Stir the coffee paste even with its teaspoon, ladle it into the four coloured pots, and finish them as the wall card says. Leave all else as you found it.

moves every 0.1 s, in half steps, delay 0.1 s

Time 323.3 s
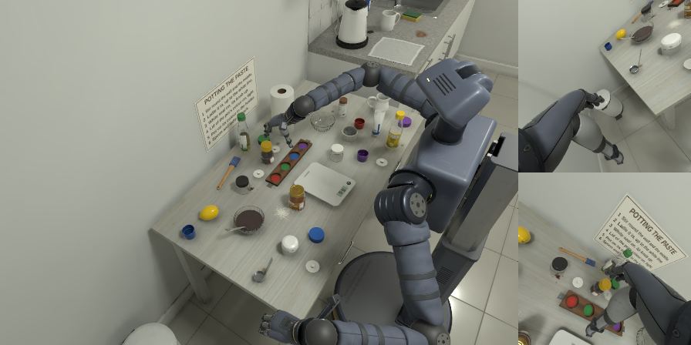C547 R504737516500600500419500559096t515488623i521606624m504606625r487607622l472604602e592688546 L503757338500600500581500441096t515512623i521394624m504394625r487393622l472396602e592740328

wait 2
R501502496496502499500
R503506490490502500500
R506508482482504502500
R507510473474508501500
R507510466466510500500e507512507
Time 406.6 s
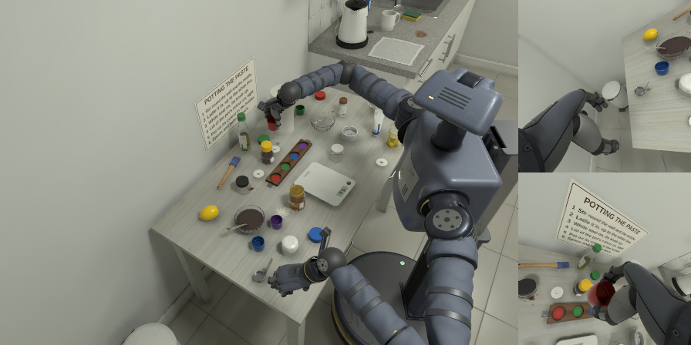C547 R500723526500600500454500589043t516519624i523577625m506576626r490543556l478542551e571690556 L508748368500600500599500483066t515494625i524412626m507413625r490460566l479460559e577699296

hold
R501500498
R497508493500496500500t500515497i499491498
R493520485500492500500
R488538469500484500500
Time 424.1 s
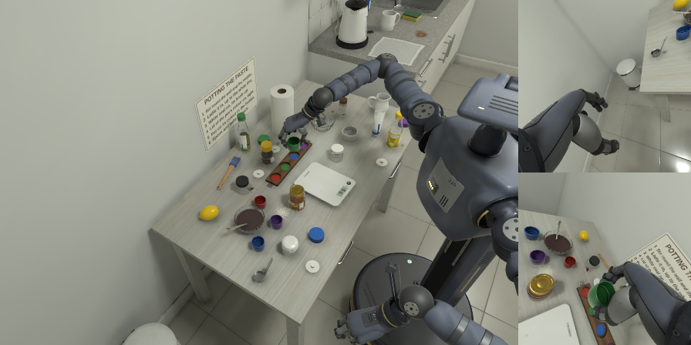C547 R519738511500600501400500497043t515518624i524575625m506575625r490543556l478542551e609689559 L549748336500600501600500509066t515494625i524412626m507413625r490460566l479460559e636699285

R501502506 B534499458
R490508503498502499500 L487504501 B546498444
R489508502 L486506502 B550497440
B547498445
B537499459
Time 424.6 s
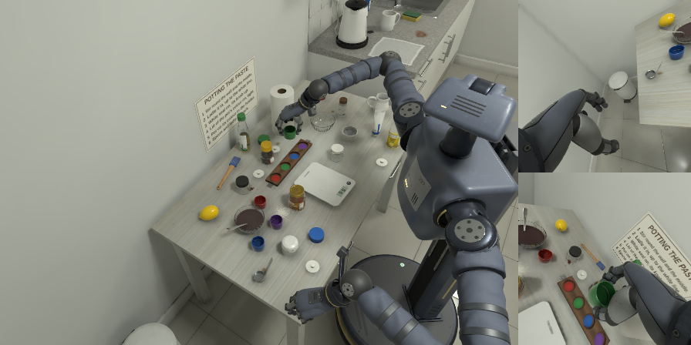C547 R515739531500600500401500515043t515518624i524575625m506575625r490543556l478542551e613688562 L514749353501600501600499492066t515494625i524412626m507413625r490460566l479460559e597700287

B521499476
R505494496
R505494494 L509496494
hold
L500500500
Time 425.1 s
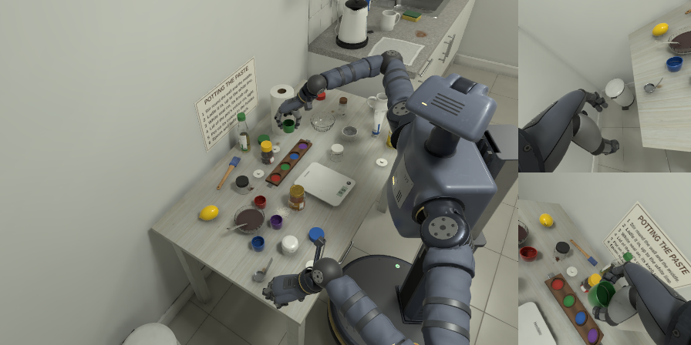C547 R515738538500600500402500521043t515518624i524575625m506575625r490543556l478542551e614688563 L504748360500600500599500486066t515494625i524412626m507413625r490460566l479460559e575700291

hold
hold
hold
hold
R493504493
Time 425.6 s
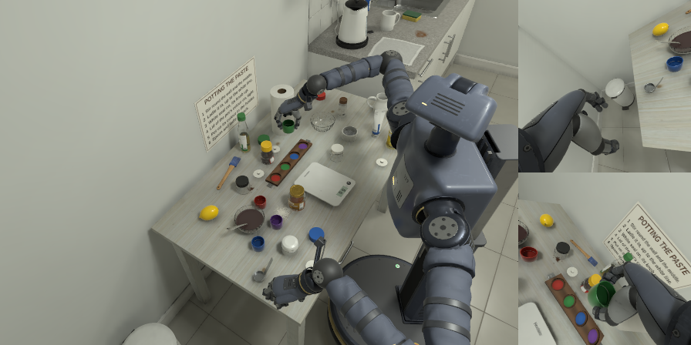C547 R515738538500600500402500521043t515518624i524575625m506575625r490543556l478542551e614688563 L504748360500600500599500486066t515494625i524412626m507413625r490460566l479460559e576700290

R482510484
R468522469
R454530454500502500500
R442538441
R434542435500502500500
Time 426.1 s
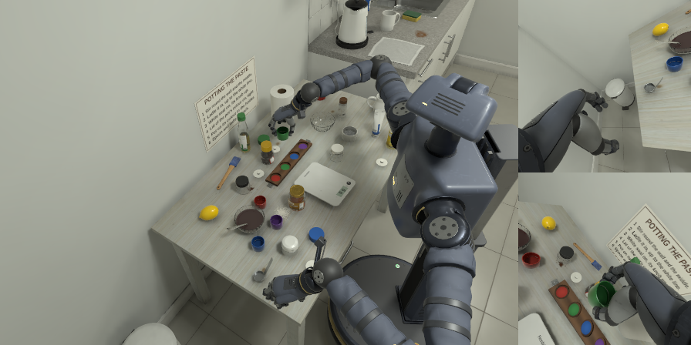C547 R507743530500600500402500521043t515518624i524575625m506575625r490543556l478542551e605692563 L504748360500600500599500486066t515494625i524412626m507413625r490460566l479460559e576700290

R430544432
R429544431500502500500
R430544432
R430544432502502501500
R430542432e416538452
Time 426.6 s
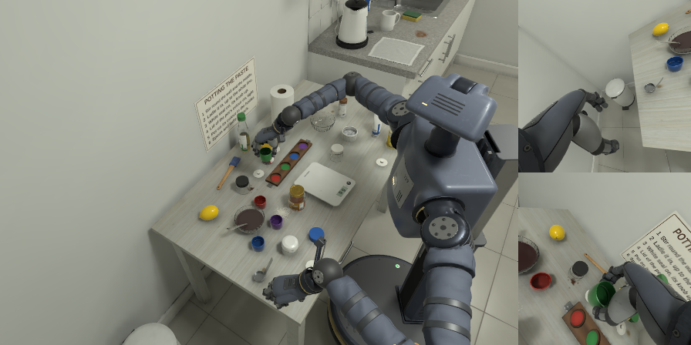C547 R488755512500600500403501523043t515518624i524575625m506575625r490543556l478542551e580705557 L504748360500600500599500486066t515494625i524412626m507413625r490460566l479460559e576700290

R432542431e420532447
R430542432499502502500e423530442
R430544432
R430544432502502501500
R433544432502502501500
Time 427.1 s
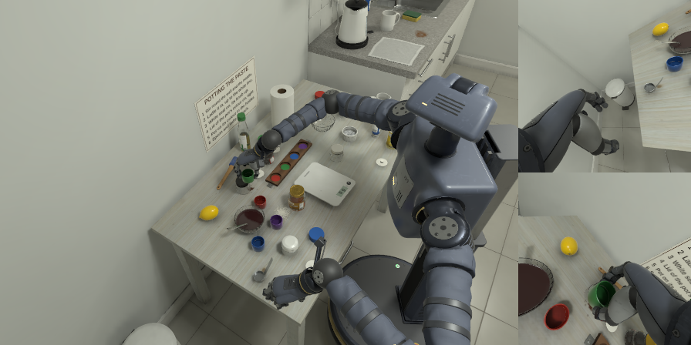C547 R469766494500600500403500524043t515518624i524575625m506575625r490543556l478542551e558715542 L504748360500600500599500486066t515494625i524412626m507413625r490460566l479460559e576700290

R435544436
R441544442499502502500
R454544457
R469540471
R485530487
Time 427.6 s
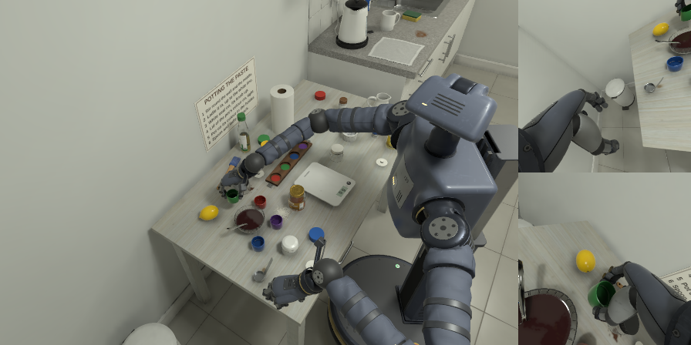C547 R454778480500600500403500526043t515518624i524575625m506575625r490543556l478542551e544722523 L504748360500600500599500486066t515494625i524412626m507413625r490460566l479460559e576700290

R495518496
R500508500
hold
hold
R500506503
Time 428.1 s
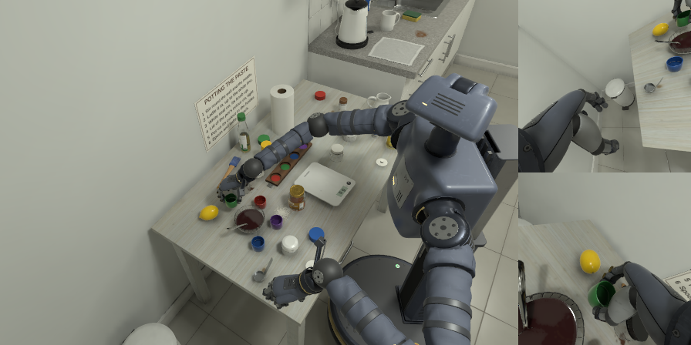C547 R453782478500600500403500526043t515518624i524575625m506575625r490543556l478542551e543724519 L504748360500600500599500486066t515494625i524412626m507413625r490460566l479460559e576700290

R500514503500502500500
R499526502
R498534499t502516498i498492499e497506490
R499536502
R499530502
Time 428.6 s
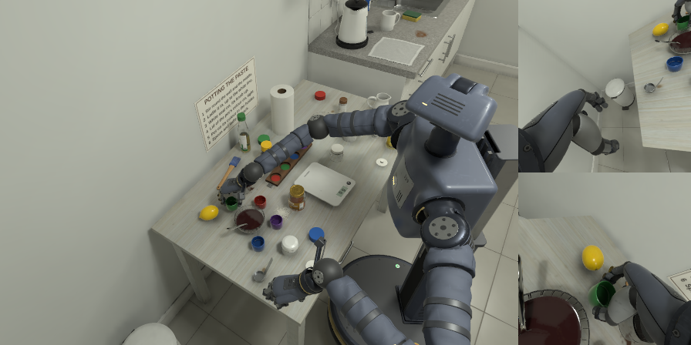C547 R453788479500600500404500526043t515518624i524575625m506575625r490543556l478542551e543725518 L504748360500600500599500486066t515494625i524412626m507413625r490460566l479460559e576700290

R500522500
R500512500t501511498i499494499m501494499
Rt500504500i500498500m500498500
Rt500499500i500501500m500501500
Rt500498500i500502500m500502500
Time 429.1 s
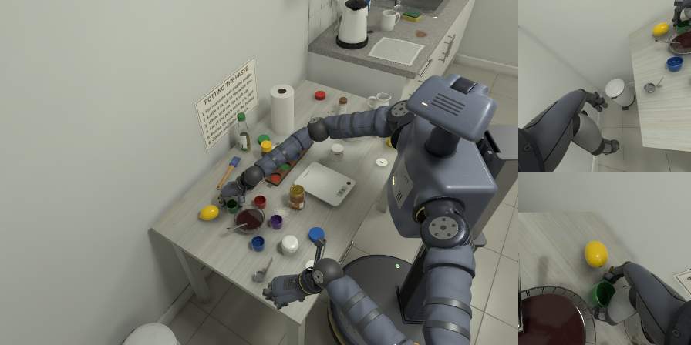C547 R453792479500600500404500526044t516516625i524576626m506576626r490543556l478542551e543727516 L504748360500600500599500486066t515494625i524412626m507413625r490460566l479460559e576700290

Rt500497500i500503500m500503500
Rt500496500i500504500m500504500
Rt500491500i500509500m500510500r500498504l501498502
Ri500508500l501498506
Rt499495500r500498507l500499504
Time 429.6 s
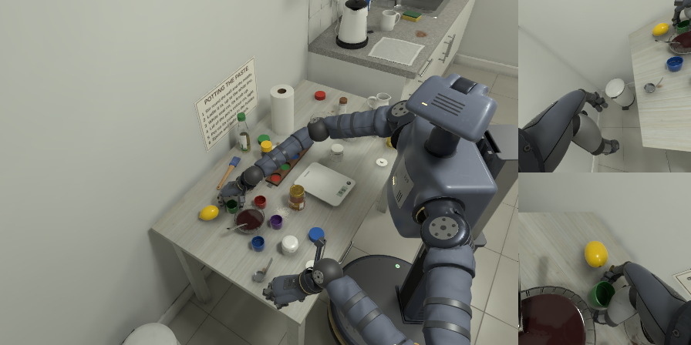C547 R453792479500600500404500526060t516509625i524584626m506584626r490542558l479540552e543727516 L504748360500600500599500486066t515494625i524412626m507413625r490460566l479460559e576700290

Rr500499504l500499502
Rr500500503l500500502
R500494500r500500502
R500486500r500500502
R500472500r500500502l500500502
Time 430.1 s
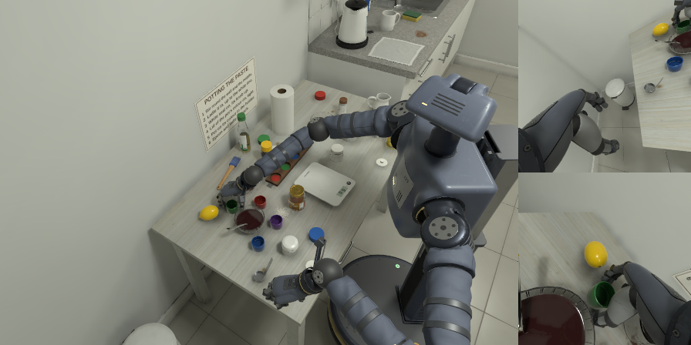C547 R453791479500600500404500527067t515506625i524587626m506587626r490541564l478540557e543727517 L504748360500600500599500486066t515494625i524412626m507413625r490460566l479460559e576700290

R501460498
R500454500
R500456500r500499501l501500501
R502466501
R500478500
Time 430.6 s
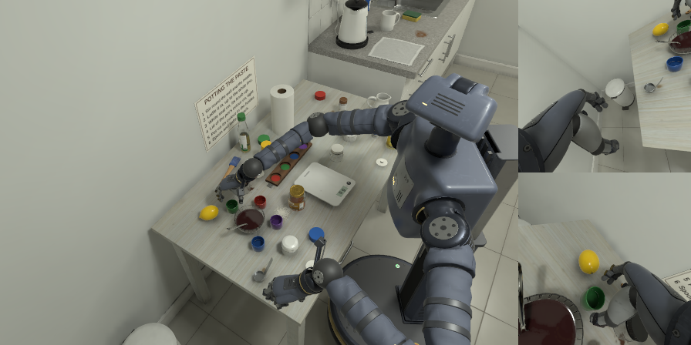C547 R453781479500600500404500526067t515506625i524587626m506587626r490540566l479539559e543723519 L504748360500600500599500486066t515494625i524412626m507413625r490460566l479460559e576700290

R500490500
hold
hold
hold
Ri500501500m500499500
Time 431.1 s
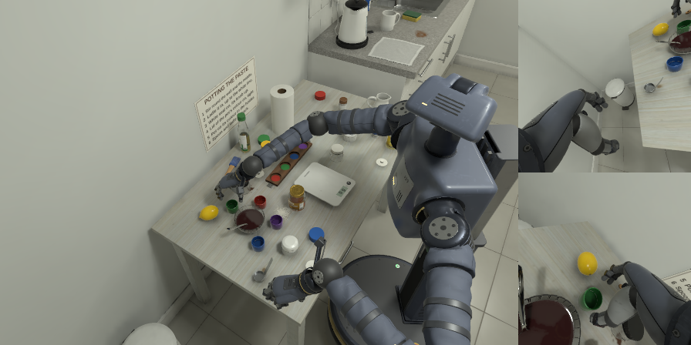C547 R453779479500600500404500526067t515506625i524587626m506587626r490540566l479539560e542722520 L504748360500600500599500486066t515494625i524412626m507413625r490460566l479460559e576700290

Rt500496500i498506500m499488496
Rt500490500i495512500m499466479
Rt500485499i494514499m500461462
Rt500487498i494511498m501474460
hold
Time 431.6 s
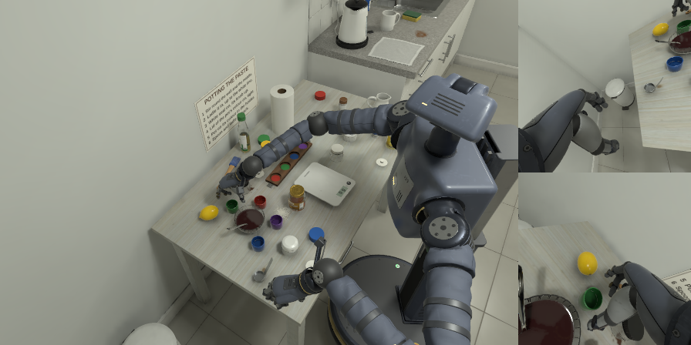C547 R453779479500600500404500526067t515493624i518602625m505548595r490540566l479539560e542722520 L504748360500600500599500486066t515494625i524412626m507413625r490460566l479460559e576700290

Ri498502499m501497490
Rm500499494
hold
hold
R500492500
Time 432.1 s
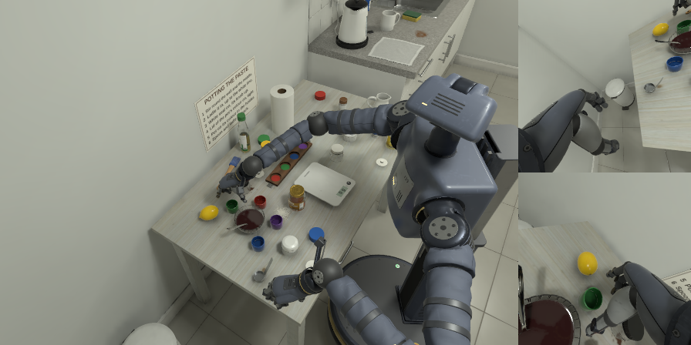C547 R453779479500600500404500526070t515488623i515603625m506543575r490540566l479539560e542722520 L504748360500600500599500486066t515494625i524412626m507413625r490460566l479460559e576700290

R501486498
R507476490500500503500
R516470477502498504500t500509502i500496501
R529468457501494508500t500516502i500488501e503492510
R542472439501492513500t500515501i500489500e506498509
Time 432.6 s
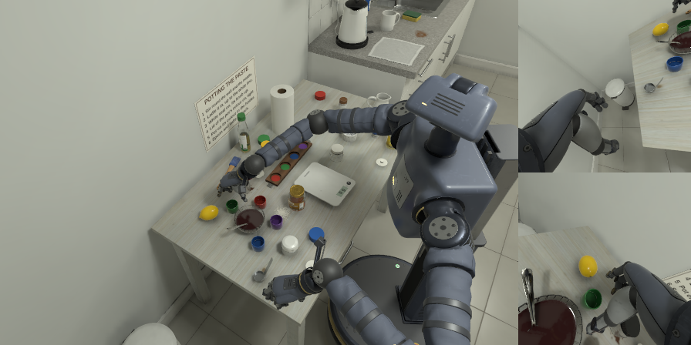C547 R455773475497600501403497525063t515493624i515599626m506543574r490540566l479539560e543721521 L504748360500600500599500486066t515494625i524412626m507413625r490460566l479460559e576700290

R551476423498490516500t500510500i500493499e505508504
R556480415500490517500t500508499i500492499e502514494
R559482412500490517500t500511500i500489500
R557480411499490519500t500511500i500488500
R559482412499488519500t500510500i500488500
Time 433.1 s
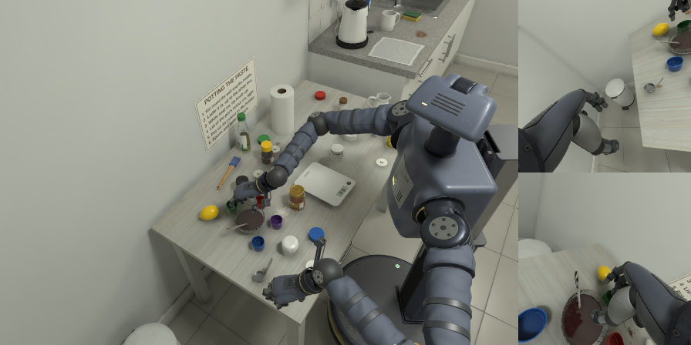C547 R468767454482598499403482517035t515513625i515581625m506543574r490540566l479539560e543723520 L504748360500600500599500486066t515494625i524412626m507413625r490460566l479460559e576700290

R559482412497488518500t500508500i500490500
R558482413497490518500t500507500i500495500e490516463
R558482413497490518500t500503500i499497500e487514456
R556480412497490518500i500497499e487518449
R558482413497488518500t501506498i501492498m500500499r500500498l500500499e490520446
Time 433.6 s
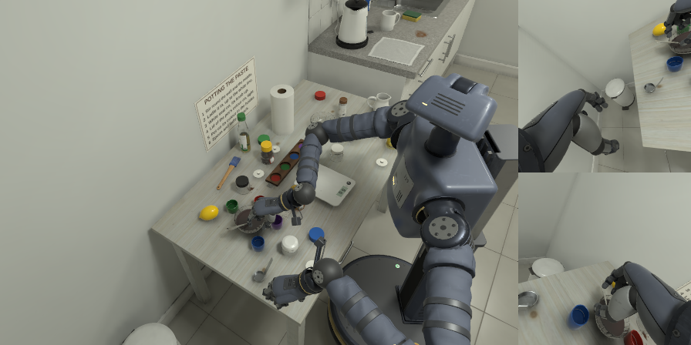C547 R483762430465594495406466508019t515523625i515570626m506543574r490540566l479539560e541729512 L504748360500600500599500486066t515494625i524412626m507413625r490460566l479460559e576700290

R558484413497488518500t500501500i500499500m500501500r500501500l500499500e491520441
R555486417497490518500e493518438
R544496428497492515500i499503501r500500501e497518443
R532508442496492512500e502518457
R517524463l500501500e505518472
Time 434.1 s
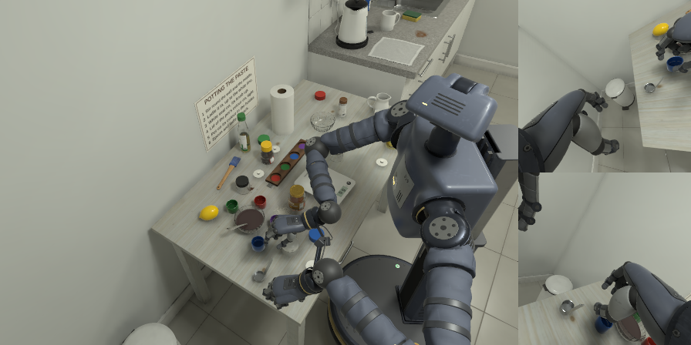C547 R496759409452587489412452501017t515524625i515569625m506544574r490540566l479538560e539734496 L504748360500600500599500486066t515494625i524412626m507413625r490460566l479460559e576699290

R504532481499498504500e506514485
R497528493
R497518498
R498508499
hold
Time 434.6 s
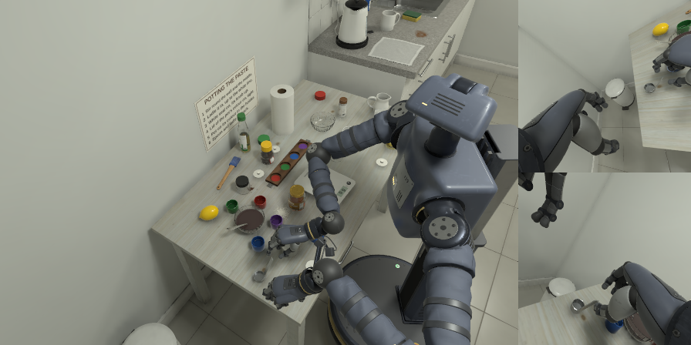C547 R496765405450586488414449500018t515524625i515569625m506544574r490540566l478539560e541737492 L504748360500600500599500486066t515494625i524412626m507413625r490460566l479460559e576700290

hold
hold
R499502502500496500500
R496506505498494499500
R491514506498488499500
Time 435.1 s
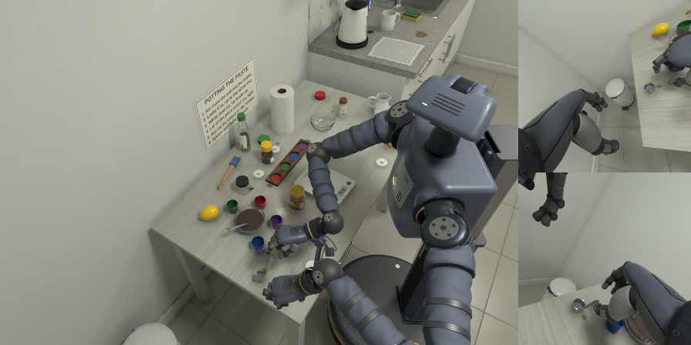C547 R496766405450586487414449498018t515524625i515569625m506544574r490540566l478539560e541737493 L504748360500600501599500486066t515494625i524412626m507413625r490460566l479460559e576700290

R487518508500486500500
R485522507500486500500
R488526503500488500500
R490528500
R491528499
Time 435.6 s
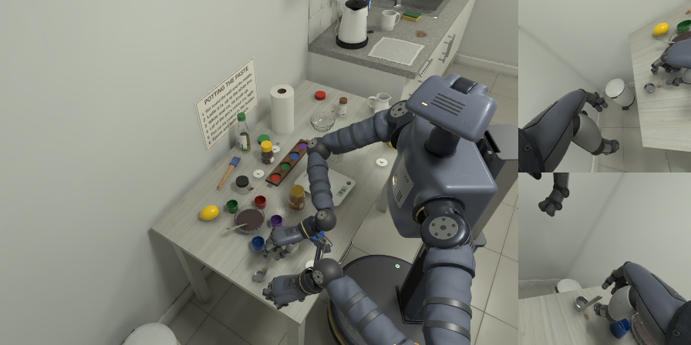C547 R493771406452586481414450489018t515524625i515569625m506544574r490540566l478539560e542737499 L504748360500600500599500486066t515494625i524412626m507413625r490460566l479460559e576700290

R491524496e499502494
R492520497
R495512496
R498508499t500505500i500495500
R498502499t500506500
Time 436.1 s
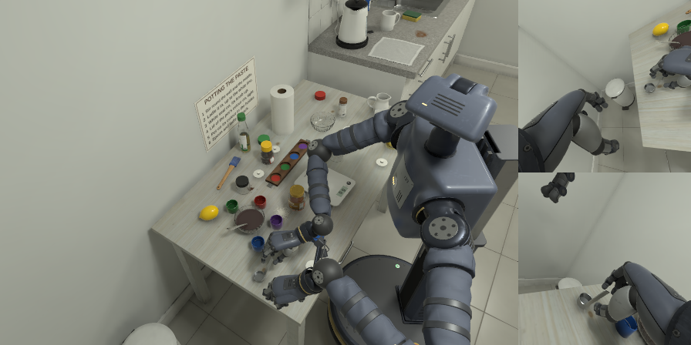C547 R491777405452586481414450489017t515524625i515569626m506544574r490540566l478539560e542738498 L504748360500600500599500486066t515494625i524412626m507413625r490460566l479460559e576700290

Rt500506500i500494500
Rt500505500i500494500
Rt500505500i501494500
Rt500505500i501494500
Rt500505500i501494500
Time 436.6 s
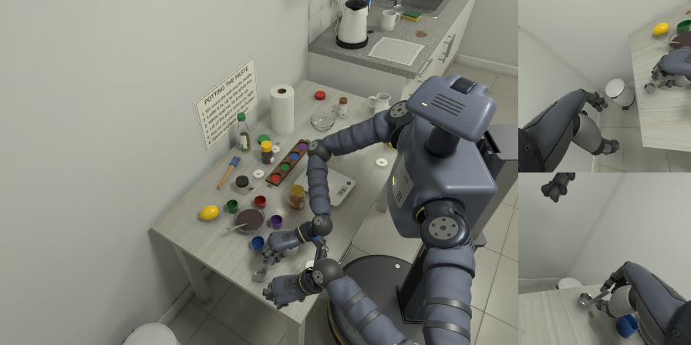C547 R491777405452586481414450489004t515533625i516560626m506544574r490540566l478539560e542738497 L504748360500600500599500486066t515494625i524412626m507413625r490460566l479460559e576700290

Rt500505500i500494500
Rt500506500i501494500
Rt500506499
Rt500507497i501492497r500500499
R500494500t502519492i503481491m500500497r500500497l500500498
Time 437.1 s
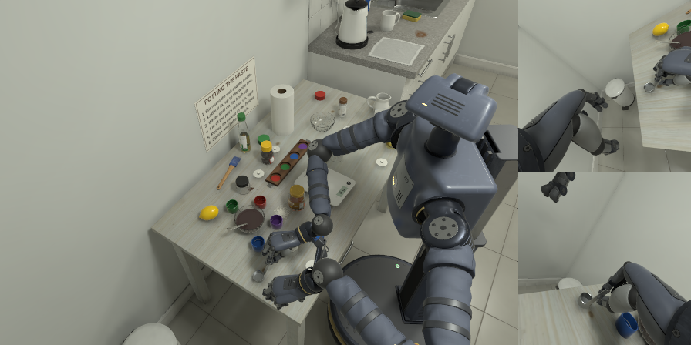C547 R491777405452586481414450489000t515539625i517553626m506544574r490540566l478539560e542738497 L504748360500600500599500486066t515494625i524412626m507413625r490460566l479460559e576700290

R502486501t504531485i506472484l501500497
R500474507500502500500t505534482i506470482m500500497r500500497
R497466515500508500500t505533483m500500497r500500497l501501497
R493462534500520500500m500500497r500500497
R489464553500532500500m500500497r500500497l500500498e498494506
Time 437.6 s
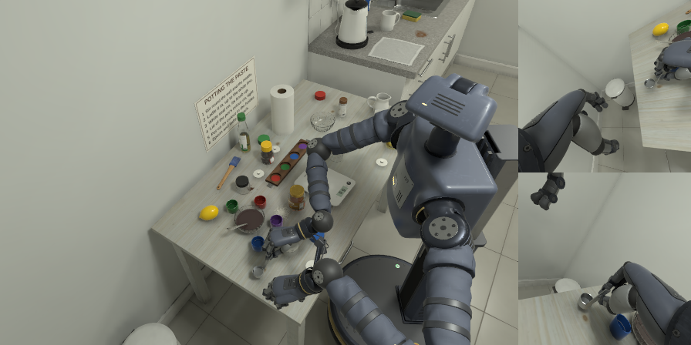C547 R491771407451586483414450492000t514541624i517551625m506544570r490540562l479540556e542737498 L504748360500600500599500486066t515494625i524412626m507413625r490460566l479460559e576700290

R485468573500544500500m500500497r500500497l500500498e499496504
R481472585500552500500e500500503
R479476591500556500500t507532483m500500497r500501498l500501498e503504500
R478476592500556500500e501502498
R478476592501556498500m500500497r499501498l500501498e500500497
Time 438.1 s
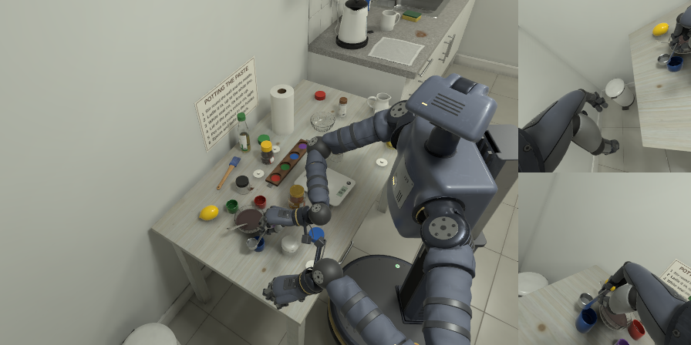C547 R486763429449586504419450529000t514541624i517551625m506544565r491541558l479541553e542736500 L504748360500600500599500486066t515494625i524412626m507413625r490460566l479460559e576700290

R479476591501556498500e498498496
R479480581502552501500e511520488
R480486572502546501500m500501499r500502499e544568470
R487500559502536501500e553576464
R490512547503528500500e539550474
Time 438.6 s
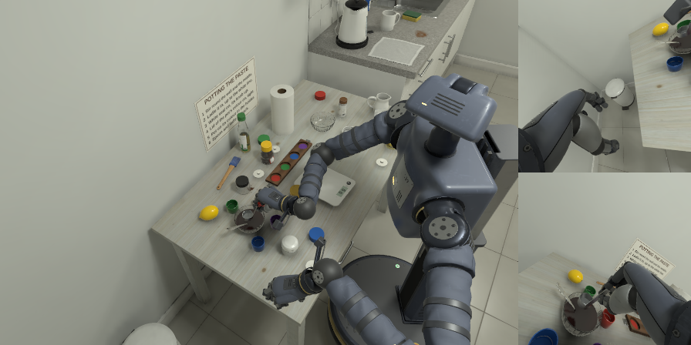C547 R481758451457586526439451562000t514541624i517551625m506545563r490542556l478542551e545742497 L504748360500600500599500486066t515494625i524412626m507413625r490460566l479460559e576700290

R493514527502516501500t508531483e522526484
R497514510e515518489
R500510503
hold
hold
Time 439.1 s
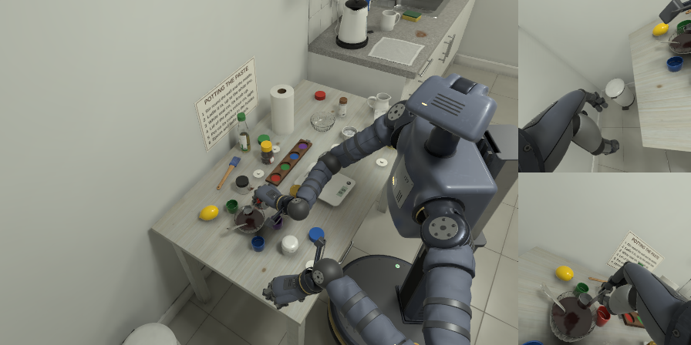C547 R480761456459586531446450567000t514541623i517551625m506545562r490543556l478542551e552750493 L504748360500600500599500486066t515494625i524412626m507413625r490460566l479460559e576700290

R501504498495504504500
R501508498490508510500
R502518497482512519500
R505526496473518527500
R508532496469524537500
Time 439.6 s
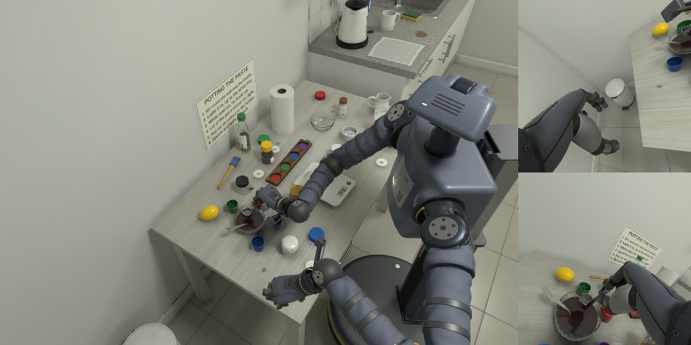C547 R480764455453584525455452576000t514541623i517551625m506545562r490543556l478542551e554753492 L504748360500600500599500486066t515494625i524412626m507413625r490460566l479460559e576700290

R506538495470526542500t508531484
R506540495474524540500
R506538495481518533500
R504534498489512522500e515510489
R501530498495506511500
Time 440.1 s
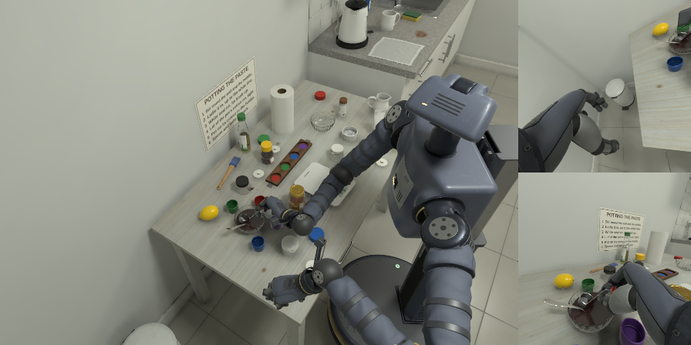C547 R481773454431570519487462592000t514541624i517551625m506545562r490543556l478542551e563760486 L504748360500600500599500486066t515494625i524412626m507413625r490460566l479460559e576700290

R500524500
R501520498499500502500
R500510500t509532484
R500504500501500498500
R499498502504500495500
